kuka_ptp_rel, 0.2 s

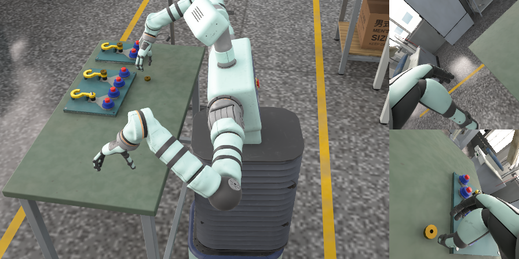R joints 24 107 -34 104 152 -50 -53, 433 -415 880, 0 0 -100, 57 82 0, 41, tips 13 12 105, 17 66 105, 3 67 106. L joints -10 89 56 119 125 -107 61, 392 427 1088, 0 0 -100, -100 0 0, 81, tips 13 10 103, 18 -89 104, 3 -89 105. Torso joints 186. Base. Camera 100 1316 2022, 5 -75 -66, -100 -4 -2

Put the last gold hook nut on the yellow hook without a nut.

R: PTP_REL {A1 -0.96, A2 -0.74, A3 -0.59, A4 0.77, A5 -1.63, A6 2.44, A7 -0.60}
R: GRIP(41.5)
L: PTP_REL {A1 -0.04, A2 -0.16, A3 0.13, A4 0.03, A5 0.05, A6 -0.13, A7 -0.03}
